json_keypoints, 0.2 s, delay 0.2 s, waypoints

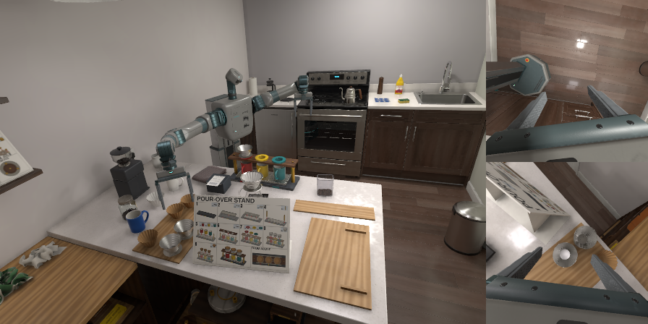R 594 -864 202, 31 -14 -94, -42 -91 0, 124. L 401 400 248, 0 0 -100, 75 66 0, 104. Base. Camera 1628 -1341 923, -67 59 -45, 69 72 -10
{"right": {"points": [557.3, -847.2, 314.5, 624.2, -798.8, 201.4, 563.9, -929.9, 201.8]}, "left": {"points": [400.6, 400.5, 367.8, 447.2, 441.5, 247.7, 354.2, 358.9, 247.9]}, "base": [0.0, 0.0, 0.000]}

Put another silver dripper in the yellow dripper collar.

{"right": {"points": [557.2, -846.5, 220.7, 624.0, -798.0, 107.6, 563.4, -928.9, 107.7]}, "left": {"points": [401.5, 400.5, 367.6, 447.1, 442.0, 247.4, 354.1, 359.3, 247.9]}, "base": [0.1, -0.3, 0.000]}
